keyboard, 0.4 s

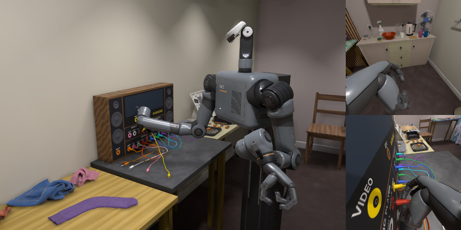R -212 575 1773, -54 78 32, 76 29 58, 0, tips 14 34 107, 25 55 109, 6 45 63, -14 43 56. L 310 490 756, -35 84 -42, -88 -13 46, 11, tips 18 -27 108, 26 -65 109, 6 -44 75, -13 -40 67. Base. Camera 702, 0 25 97, 100 1 0

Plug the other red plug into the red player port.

R> a9 r1 w1 i1 e4 j1 thumb 1 8 -6 index 0 -7 -7 L> x1
